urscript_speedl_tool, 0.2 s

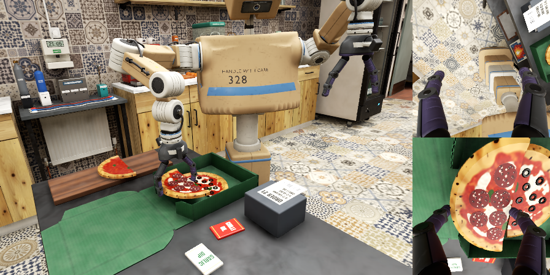R -107 413 708, 3 100 2, 80 -4 60, 99, tips 0 -59 147, 0 57 147. L 408 153 754, 0 100 0, -100 0 -9, 126, tips 0 75 146, 0 -74 147. Base. Camera 465, -2 35 94, 100 4 0

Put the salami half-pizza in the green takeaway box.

speedl(in_tool([-0.006, -0.004, 0.102, 0.00, 0.00, 0.00]), a=5) # right
rq_move(84) # right
set_thumb([0.000, 0.000, 0.000]) # right
set_index([0.000, 0.000, 0.000]) # right
speedl(in_tool([0.000, 0.000, 0.000, 0.00, 0.00, 0.00]), a=5) # left
rq_move(0) # left
set_thumb([0.000, 0.000, 0.000]) # left
set_index([0.000, 0.000, 0.000]) # left
set_base([0.000, 0.000, 0.00])
